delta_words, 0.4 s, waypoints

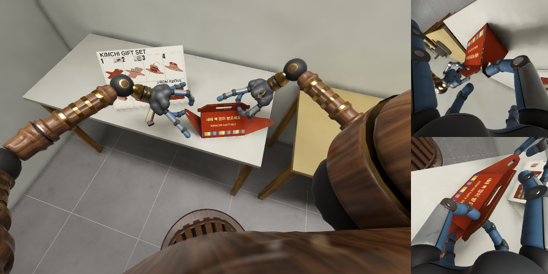R 146 688 546, -69 72 -8, -12 -1 99, 0, tips 0 -11 158, 115 0 177, 1 8 156, -116 0 177. L -76 660 522, 81 59 9, -58 81 -7, 46, tips 0 32 164, 144 0 159, 0 -33 163, -145 0 159. Base. Camera 1622, 0 87 49, 100 0 0

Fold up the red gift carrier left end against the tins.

R left 1 down 7 tipaway 0t500513491i500500500m500481485r500500499 L right 43 away 16 tipright 1 open 4t500504501i503500497m500500500r498500499 B500500500
